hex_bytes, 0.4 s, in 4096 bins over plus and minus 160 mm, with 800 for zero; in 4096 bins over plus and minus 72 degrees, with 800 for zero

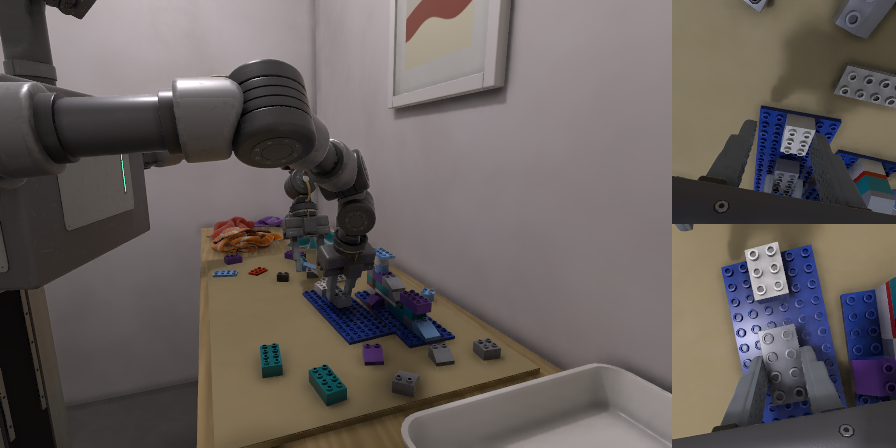R 5 310 752, -16 93 34, 91 0 42, 30. L -64 284 862, 13 93 -34, 93 0 36, 49. Base. Camera 361, 0 20 98, 100 1 0

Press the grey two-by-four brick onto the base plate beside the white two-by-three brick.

8B280C844800800800FFFBA05B868A8DB889AA58CC800800800
